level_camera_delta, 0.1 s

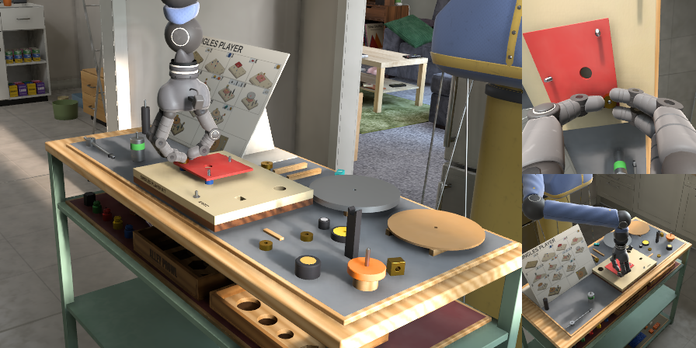R -155 425 1292, -1 100 1, -90 -1 -43, 9, tips 0 -18 159, 15 10 160, -15 17 160. Base. Camera 500, 1 33 94, 100 -3 0

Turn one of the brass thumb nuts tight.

R500502502500506500491t500510495i500494496m500493497 B500500500
